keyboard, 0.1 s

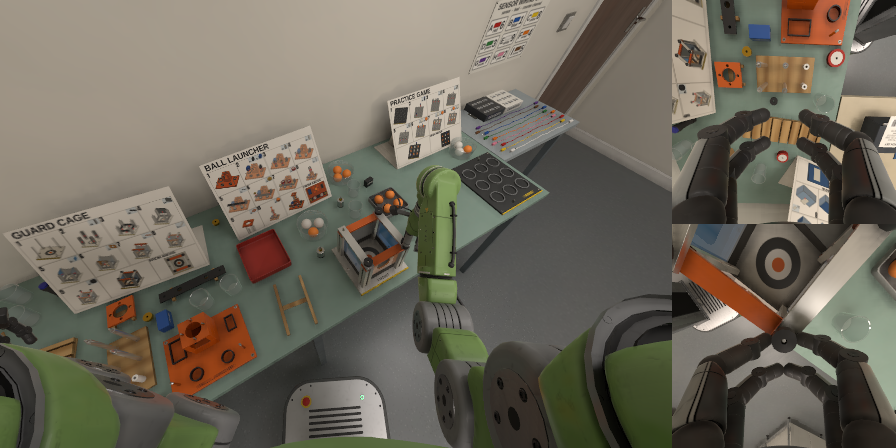R 233 680 418, 0 100 0, 34 0 94, 25, tips 19 -20 146, 18 21 146, -18 6 141, -18 -8 142. L -626 565 86, 1 100 0, 52 0 -86, 30, tips 18 23 146, 18 -23 147, -18 -23 147, -18 23 146. Base. Camera 849, 0 81 58, 100 0 0

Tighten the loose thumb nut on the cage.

R> w3 q11 z2 thumb 0 -2 0 index 0 1 0 ring 0 -1 0
